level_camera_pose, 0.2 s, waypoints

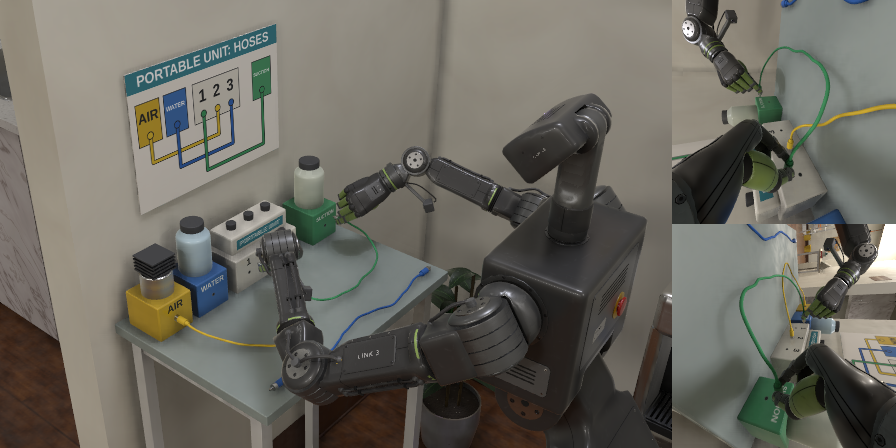R 30 1005 1722, -58 70 42, -58 0 -81, 2, tips 16 34 124, 17 57 126, 7 45 62, -10 43 56, -22 42 51. L -133 1007 1515, -57 69 44, -63 -3 -77, 1, tips 13 -35 125, 16 -58 127, 7 -45 62, -10 -43 56, -22 -42 51. Base. Camera 1935, 1 51 86, 100 -1 0
R508751680442570542442500419002t500500500i500500500m500500500r500500500l500500500 L467752629443569544437497423001t500500500i500500500m500500500r500500500l500500500 B500500500

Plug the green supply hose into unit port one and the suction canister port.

R508751681442570542442500419000t502515495i502484494l501499501 L467752629443569544437497423000t505482494i503518493
